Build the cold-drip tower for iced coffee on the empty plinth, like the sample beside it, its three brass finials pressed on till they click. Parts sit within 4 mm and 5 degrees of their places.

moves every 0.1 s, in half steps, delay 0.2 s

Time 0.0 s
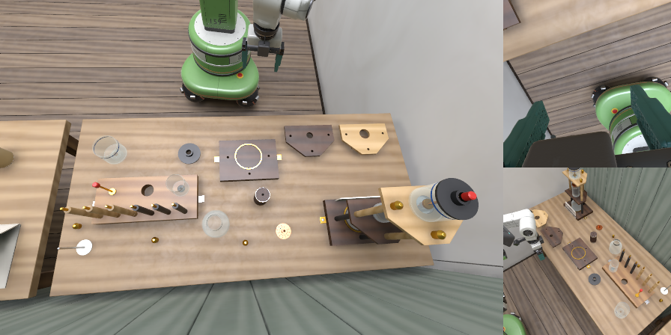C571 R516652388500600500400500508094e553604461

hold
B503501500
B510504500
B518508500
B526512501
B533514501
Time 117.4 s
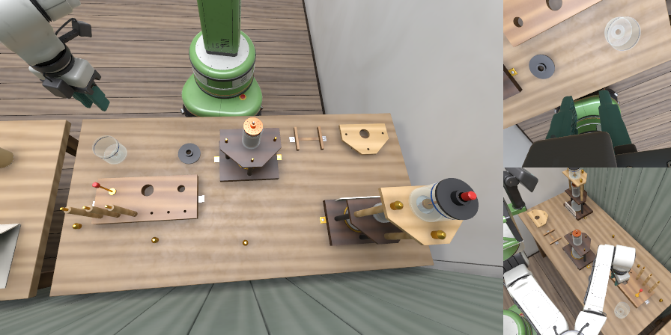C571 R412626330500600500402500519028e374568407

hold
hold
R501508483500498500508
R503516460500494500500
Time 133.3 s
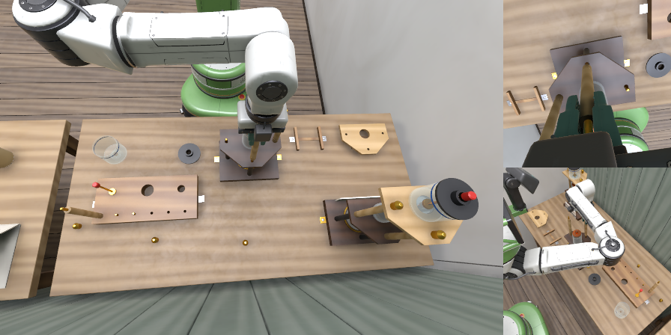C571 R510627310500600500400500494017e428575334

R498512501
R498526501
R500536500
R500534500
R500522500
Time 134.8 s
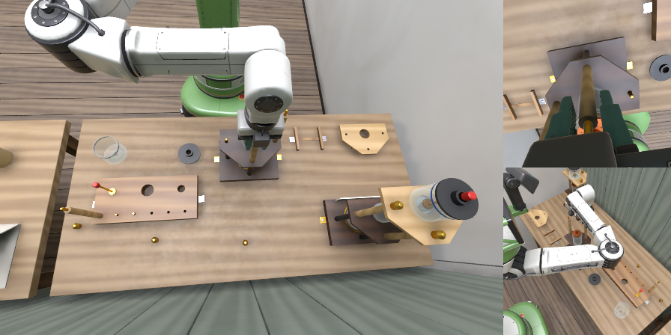C571 R510635310500600500400500494030e428580334

hold
hold
hold
R498474501e497478499
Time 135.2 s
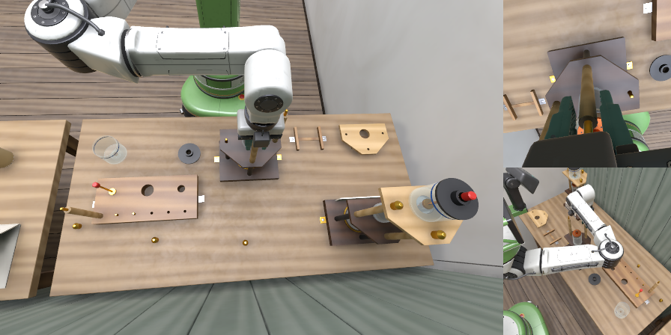C571 R510635310500600500400500494030e428580334

R498446501500500500506
R498420501
R493414500500498500500
R466424488
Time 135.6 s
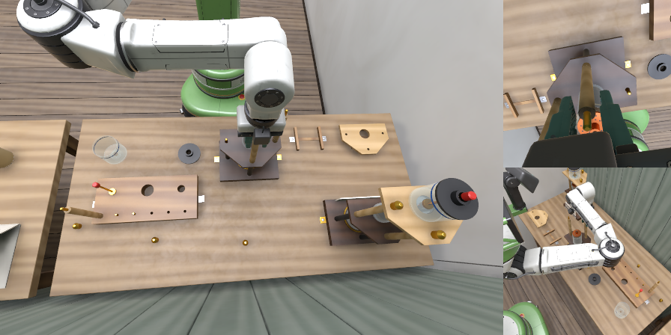C571 R510629309500600500400500494030e427576334

R435446480500496500500e454468520
R408474472500494500500e433484536
R396494468500494500500e429498541
R389508465501494502500
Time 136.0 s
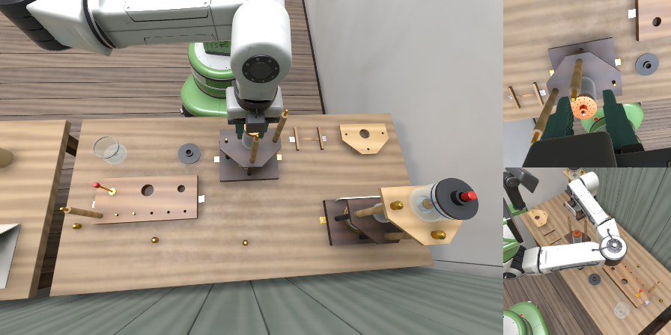C571 R503614307500600499400500492036e422568336

R389514465501494502500
R390520466500494500500
R392524465500494500500e445518548
R392526465500494500500e453514545
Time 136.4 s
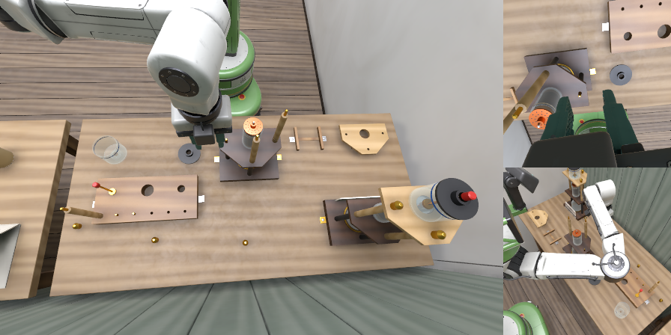C571 R480615300500600500401500487036e408569345

R393528467498494501500e460510541
R393532467498494501500
R395532466500494500500
R395532466500494500500
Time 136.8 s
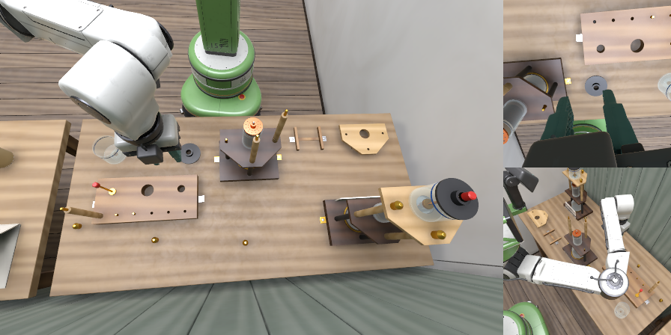C571 R458620293501600500401501483036e398573355

R396534468499494503500
R396536468499494503500e488512518
R397538466498494501500e490506514
R396540468500494500500
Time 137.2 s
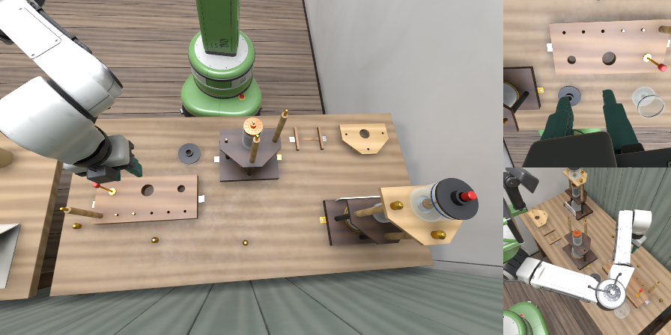C571 R435628286500600500402500478036e393577361

R396540468500494500500
R397542466498494501500
R400544467498494501500e511510488
R403548468498494501500e518506476
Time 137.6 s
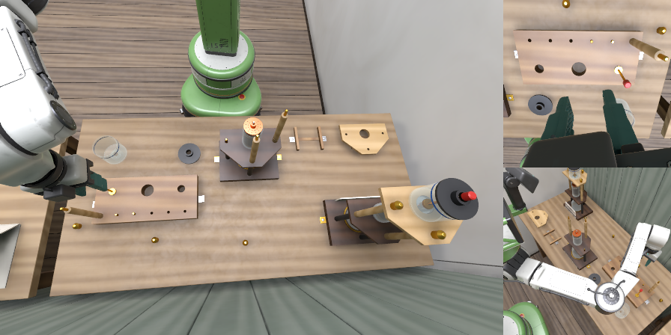C571 R413636279501600500403501474036e392579362

R406546468498494501500
R427544476
R451536484498496501500
R477522491
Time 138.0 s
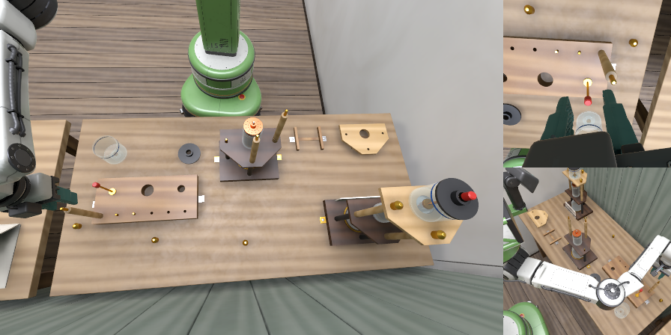C571 R392646273501600500405501470036e396582358

hold
hold
hold
hold
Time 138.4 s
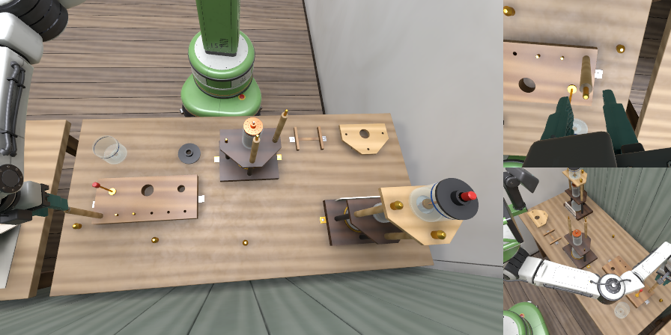C571 R385651270500600500405500468036e399584355

hold
hold
R501498497
hold
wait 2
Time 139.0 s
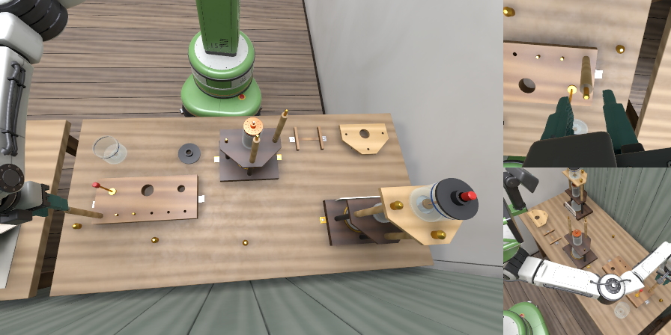C571 R386651270500600499405500468036e399584355

R502518503
R502538503
R502560503
R501568502501500502464
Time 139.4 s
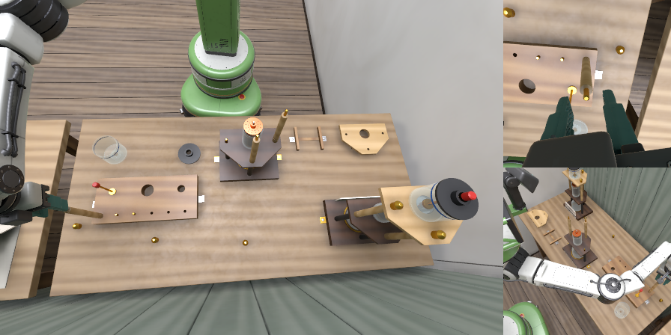C571 R386652270500600499405500468036e400585355

R503560501
R500542500
R498522501
hold
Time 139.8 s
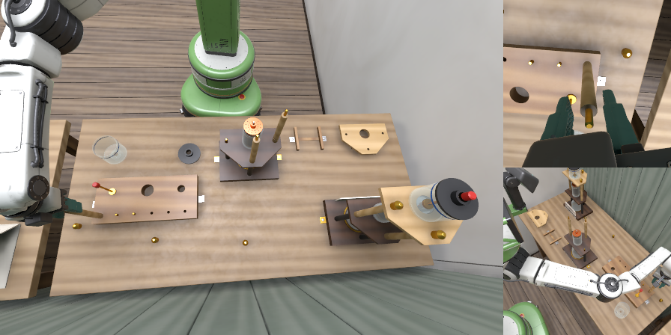C571 R386665270500600500405500468036e403591354

hold
R500498500
hold
hold
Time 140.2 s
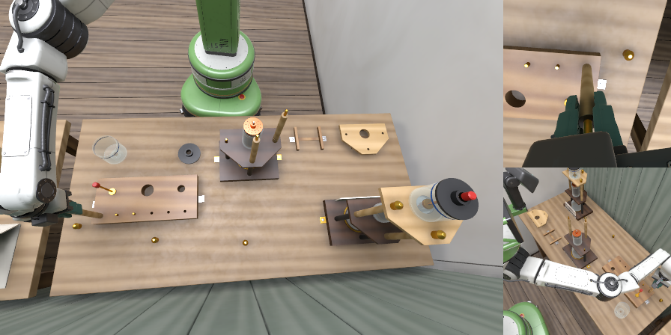C571 R386668271500600500405500468017e404593353

R500478500e491484501
R500460500e484474505
R500450500
R501458502
R500472500
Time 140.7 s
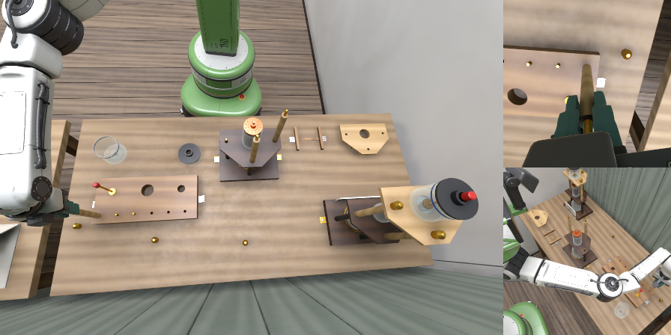C571 R386664270499600500405499468017e402590354

hold
R502498499
R500498500
hold
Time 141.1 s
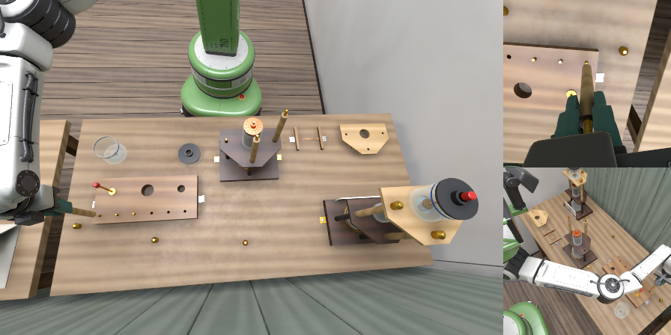C571 R386658270500600500405500468017e401588355

hold
hold
R498500501
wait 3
B499501500
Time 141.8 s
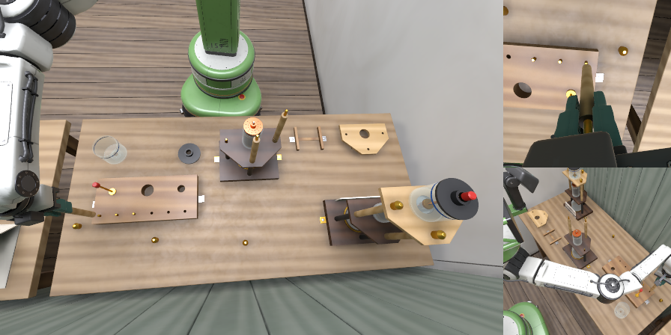C571 R386658270500600500405500468017e401588355

B496505500
B492511500
B487517500
B483522500
R501498502 B479527500
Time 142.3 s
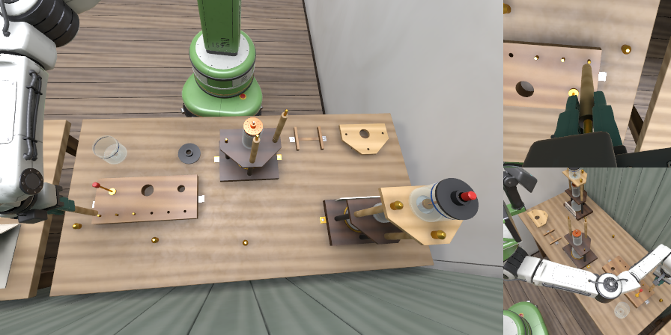C571 R388658272500600500405500468017e403588356

B476531500
B473535500
B470539500
B468542500
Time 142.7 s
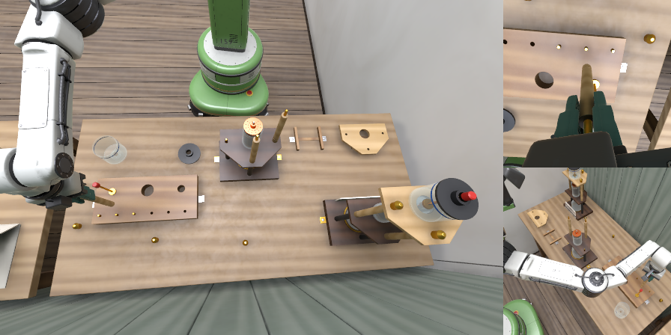C571 R400658280500600500405500468017e415588364

B466544500
B465545500
B465546500
B465546500
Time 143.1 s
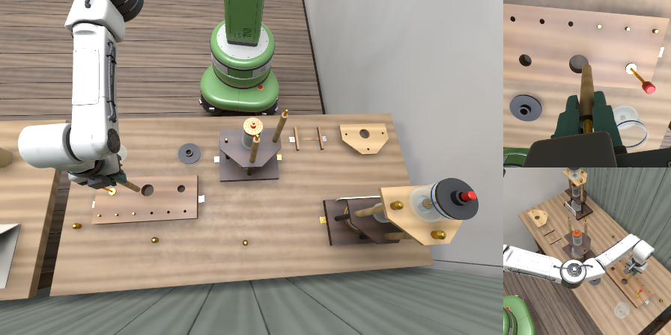C571 R419658293500600500405500468017e434588377

B465545500
B466544500
B468542500
B470539500
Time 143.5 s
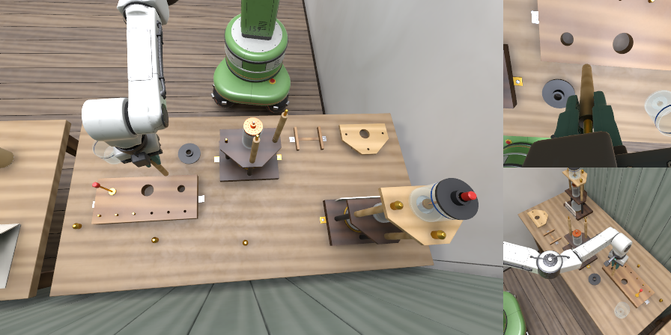C571 R441658307500600500405500468017e456588391

B473535500
B476531500
B480526500
B484521500
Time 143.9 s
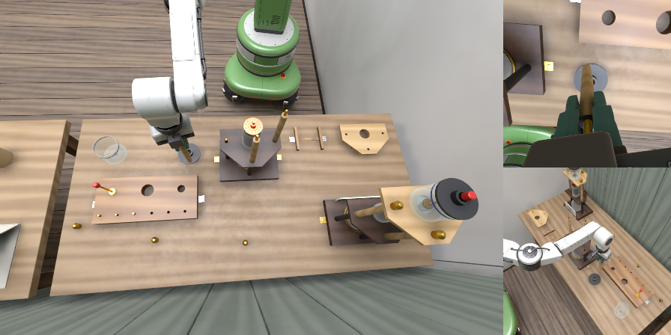C571 R459658319500600500405500468017e474588403

B488516500
B492511500
hold
hold
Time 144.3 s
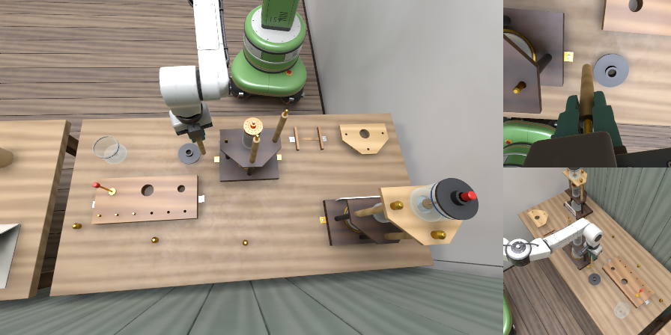C571 R469658326500600500405500468017e484588410

hold
hold
R500482500500488500500
R500464500500474500500
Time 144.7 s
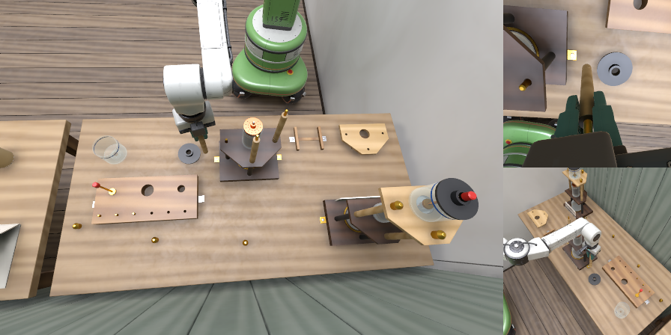C571 R470658326500600500405500468017e485588410

R501452502500466500500
R501450502500464500500
R503450501500462500500
R503448501500462500500
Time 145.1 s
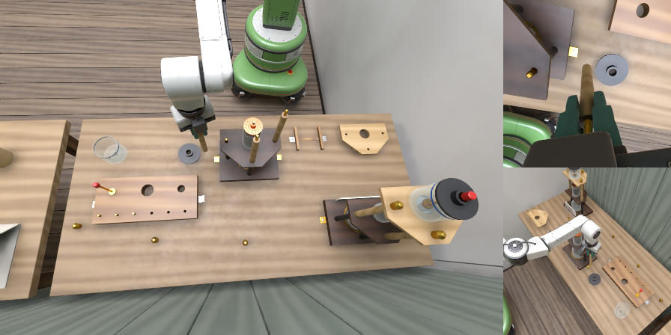C571 R470652326500600500411500454017e484585411

R506450501500464500500
R506450501500464500500e492468503
R507450500500462500500e494468502
R507450500502464499500e498470501
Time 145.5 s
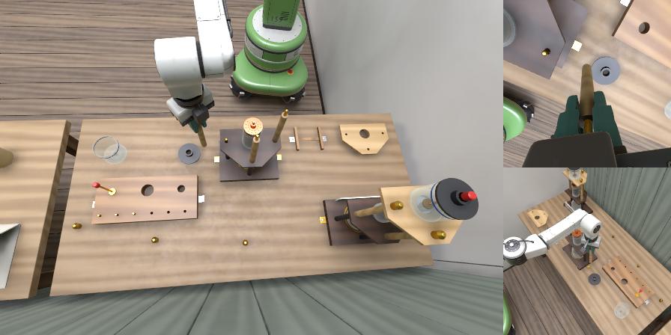C571 R471642326500600500427499432017e482580412

R512452500502464499500e500474500
R516452499500464500500e498474501
R521456499500462500500e499476503
R524460501500462500500e497476499
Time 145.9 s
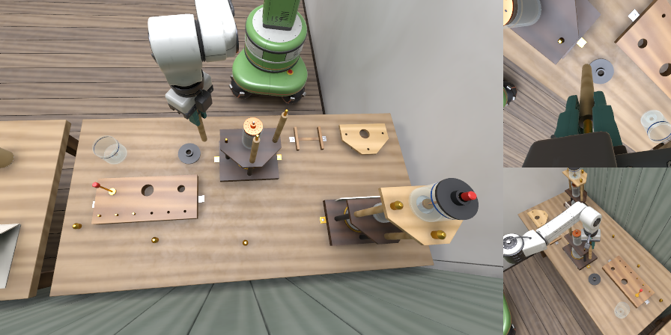C571 R473632326500600500448500415017e481573412

R535470499500464500500
R540482500500464500500
R545496500500464500500
R543514501500464500500
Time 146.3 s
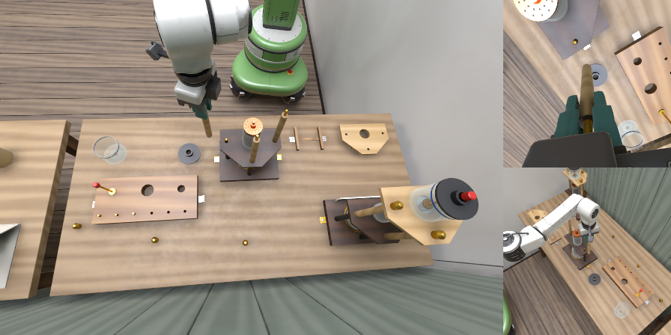C571 R478624326500600500473500404017e480569412

R538524499500466500500
R531526499500470500500
R518518498500482500500
hold
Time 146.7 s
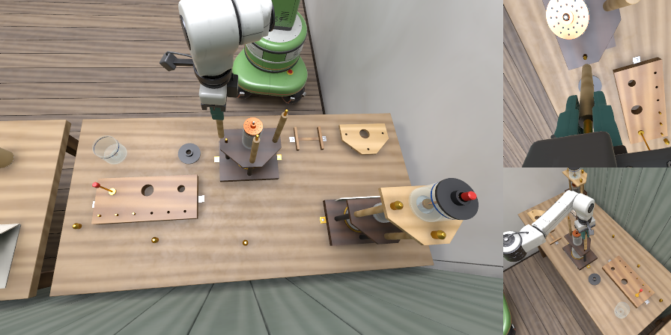C571 R487625326500600500498500400017e481570412

hold
hold
R501512502
R501526502
R501534502e500510500
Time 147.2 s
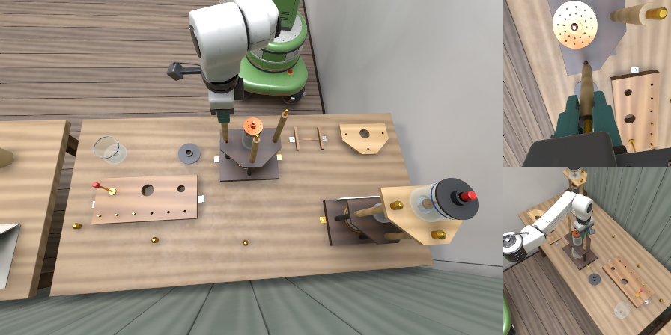C571 R489628326500600500506500400017e481572412

R501532502e500508500
R501520502e500508500
R500508500
R500500500
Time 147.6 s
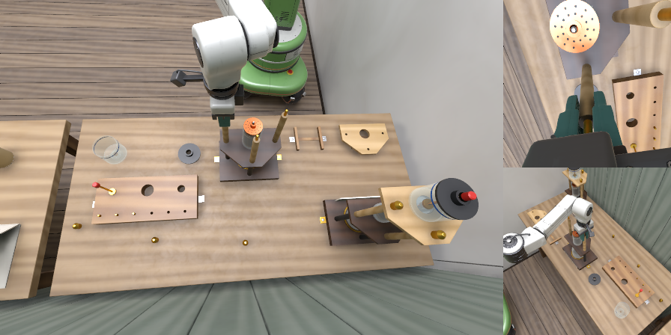C571 R489634326500600500506500400017e481574412

hold
hold
R500500500500500500513
hold
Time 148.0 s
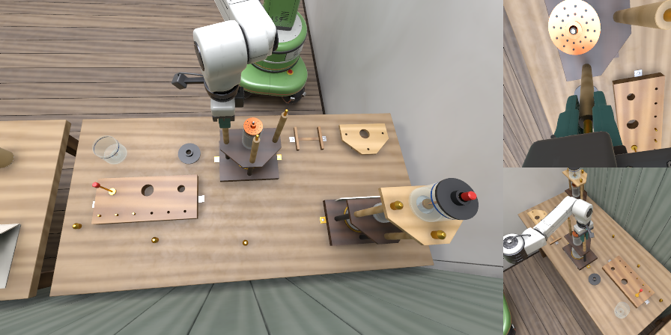C571 R490635326500600500506500400017e481575412

R500498500
hold
hold
hold
hold
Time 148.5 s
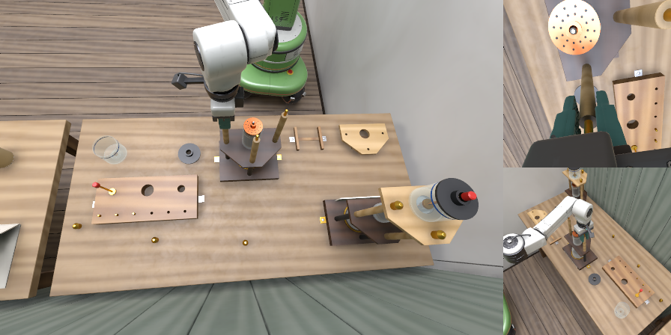C571 R490635326500600500506500400030e481575412

hold
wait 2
R500476500
R500450500500500500518
R501424502
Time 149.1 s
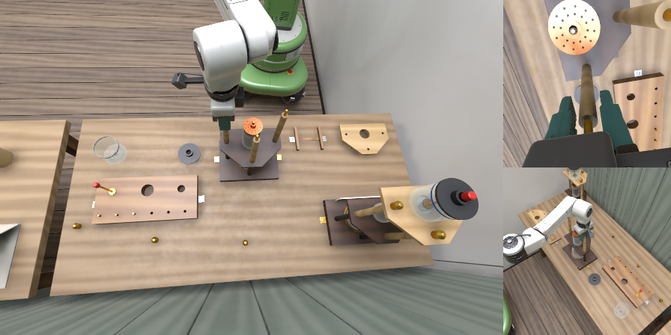C571 R490635326500600500506500400030e481575412

R505418504497500499500
R520432516493500500500e479466526
R537458531487500499500e466484539
R561490546484500498500e457506554
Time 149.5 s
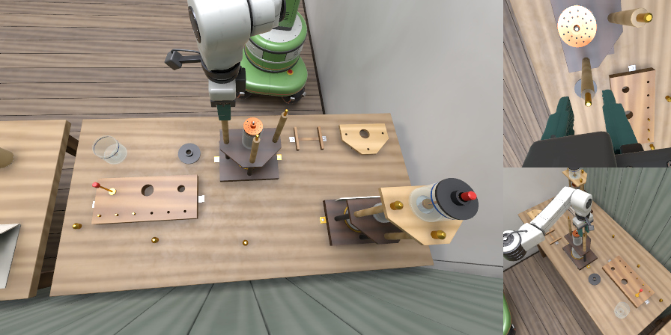C571 R490619326500600498506498400039e481569412

R579514556482500498500
R587528558479500497500
R588536555477500498500
R589540552479500497500e480542539
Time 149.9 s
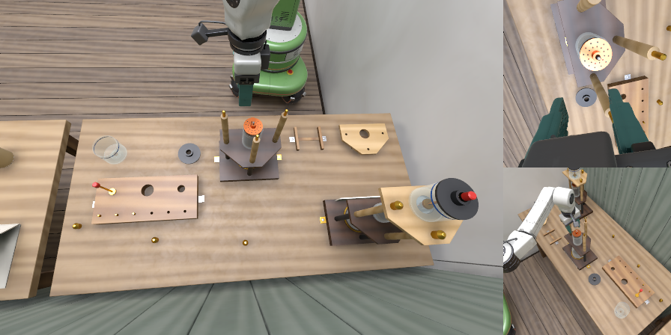C571 R504618336500599486506486401048e473569422

R589542549479498497500
R588546548480500499500
R589548545480500499500
R588548543477500498500
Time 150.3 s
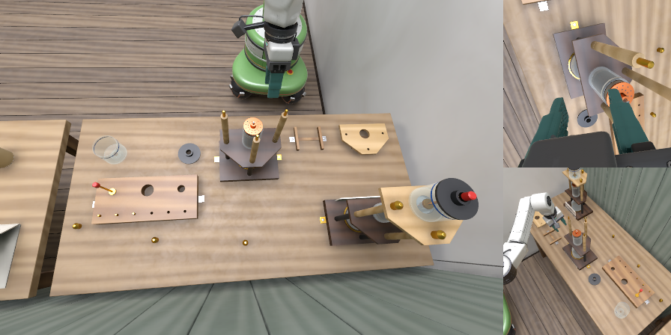C571 R522627347502595470506470405048e468578431

R588548541477500498500
R590548540479500497500
R589550538480500499500
R589550535478500500500
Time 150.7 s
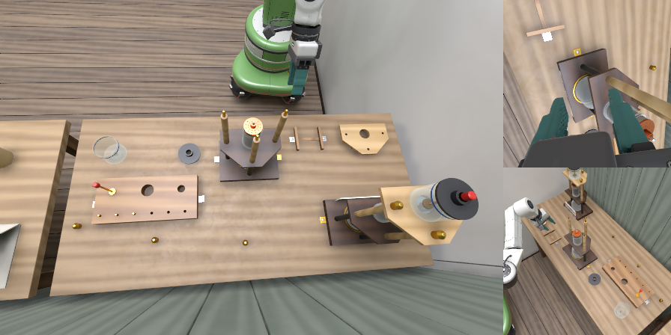C571 R541637356502589455505455411048e470592433

R591550534477498498500
R590550532477498498500
R590552532477500498500
R591552530478500500500e567568478
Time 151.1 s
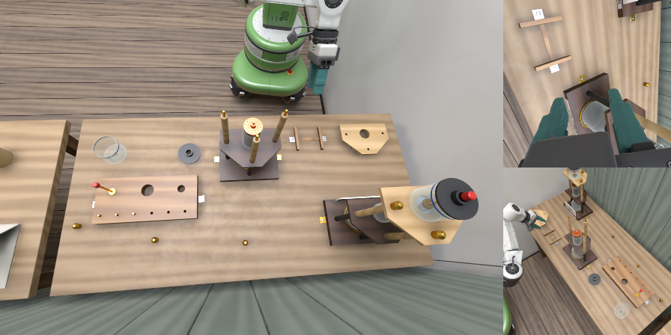C571 R560648363504581442505442419048e479608430

R591552527478500500500e571562478
R592550524477500498500e576560482
R593550526477500498500
R592552524477500498500
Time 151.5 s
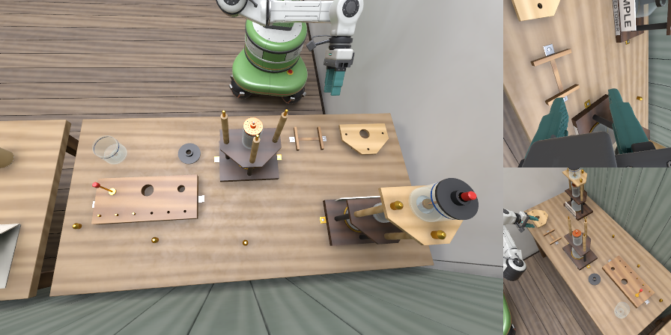C571 R579659369504571430505430429048e492623426

R592552521477500498500
R593552518477500498500
R593552518478500500500
R592552517480500499500
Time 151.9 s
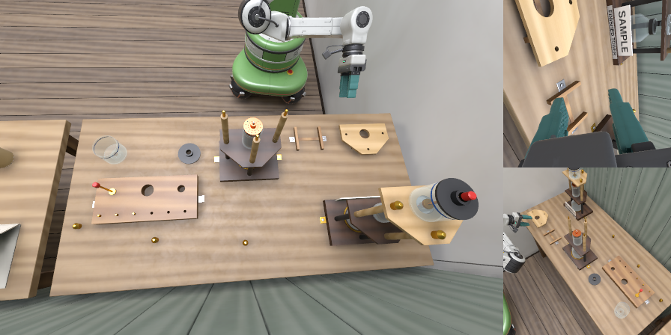C571 R599670374505559419503419442048e510636425

R588550515480500499500
R573540510483500499500
R554528506487498499500
R527514501
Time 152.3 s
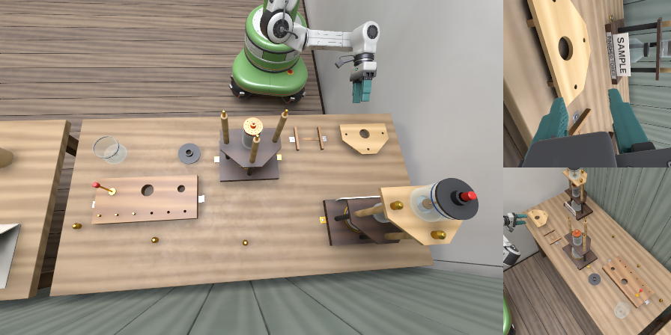C571 R617681377504546411503411454048e530645427

hold
hold
hold
hold
R503524493490500499500e511500495
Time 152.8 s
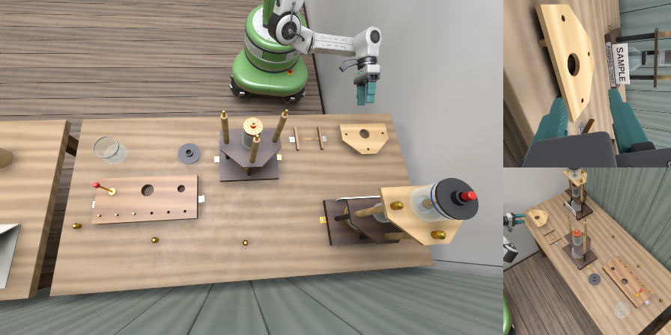C571 R623683378505542410503409458048e537648428

R507548486479500497500e525502498
R516564470470498498500
R521564455467498497500
R516544444475500497500
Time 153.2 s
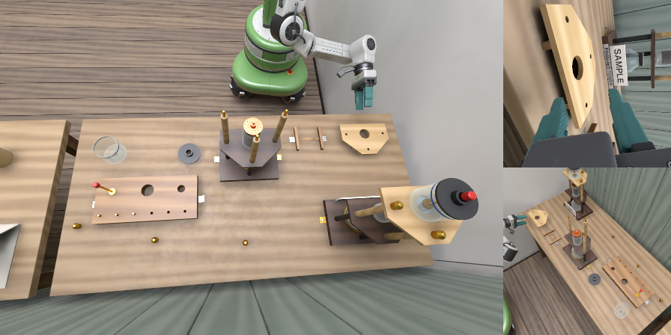C571 R624690375506533406502406467048e539648428

R511520443484500498500
R506504446
R504500455
R501498473
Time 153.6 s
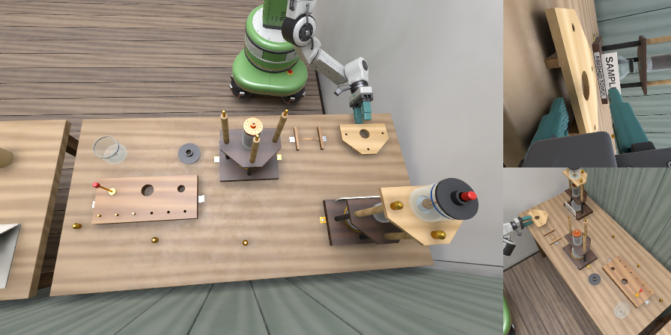C571 R627698364506517402501401483048e550648428

hold
hold
hold
R500500500500500500460
R500500500500500500460
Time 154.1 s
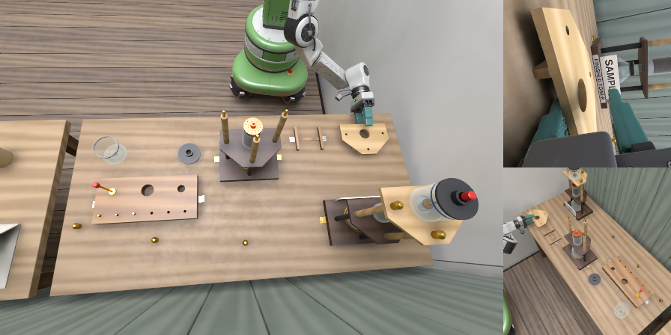C571 R627698359506517402501401483048e551647425

R500500500500500500460
R500498500500500500460
R500498500500500500466
hold
hold
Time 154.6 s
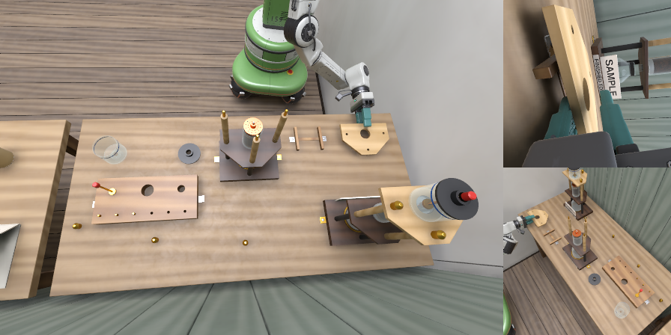C571 R627698359507517402501402483025e551647425

hold
hold
hold
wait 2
R498474501
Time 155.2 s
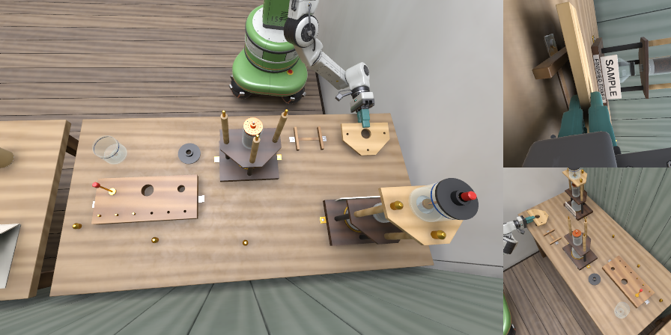C571 R627698359506518402501402482010e551647425

R498448501
R489418498497500499500e459484477
R480396494496500500500e447478470
R466388491496500500500e438474471
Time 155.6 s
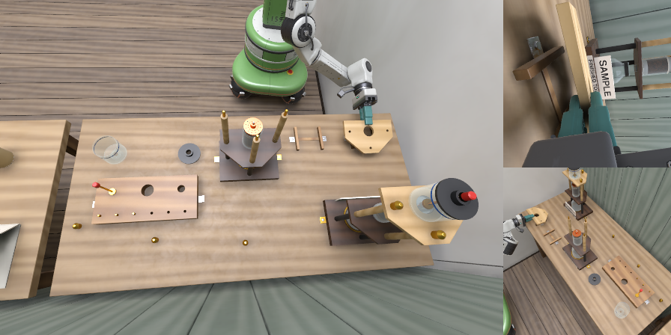C571 R627691360507518402501402482010e549646424

R455390489494500499500e434472476
R444396486e429468479
R435400485494502499500e426466481
R430406484494502502500
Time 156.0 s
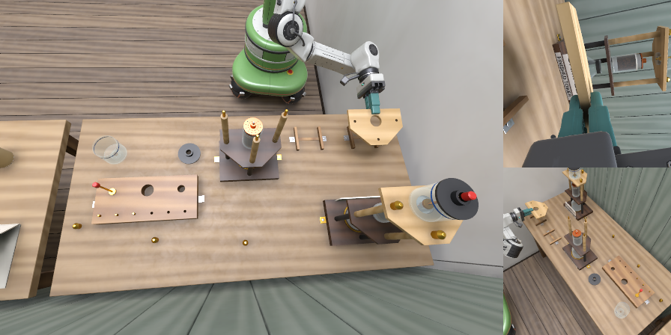C571 R619668358507515401501401485010e536641419

R424410482494500502500
R420414483494500499500
R416416481
R413422480496502500500e416446502
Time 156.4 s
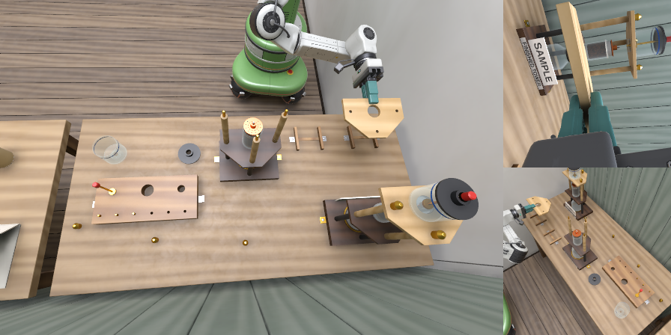C571 R604649354507513401501401488010e520633416

R410426479496502500500e414440508
R408430479494500499500e411438517
R405432478494500499500e410436527
R402436478e413434535
